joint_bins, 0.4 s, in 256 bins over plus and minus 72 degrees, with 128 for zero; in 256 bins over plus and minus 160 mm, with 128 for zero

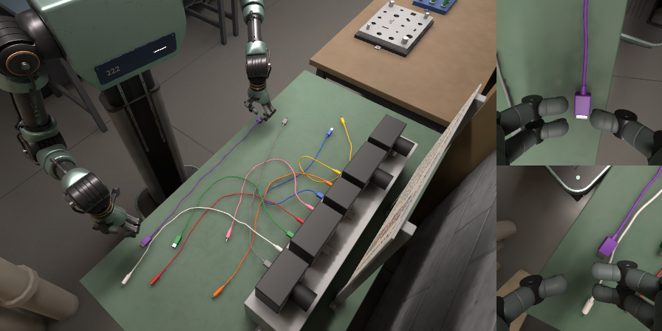R joints -13 15 125 15 -110 -41, 330 -277 89, 0 0 -100, 64 76 0, 21, tips 0 -20 130, 12 18 130, -12 19 131. L joints -52 57 130 30 -67 52, 199 366 38, 4 4 -100, -97 -25 -5, 19, tips 0 18 129, 12 -18 131, -12 -17 130. Torso joints 798. Base. Camera 858 -217 954, -45 35 -82, 64 77 -2

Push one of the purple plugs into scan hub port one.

128 127 128 127 128 128 43 128 128 128 128 128 128 128 128 128 129 123 125 127 128 123 56 128 131 128 128 125 128 128 124 128 128 128 128 128
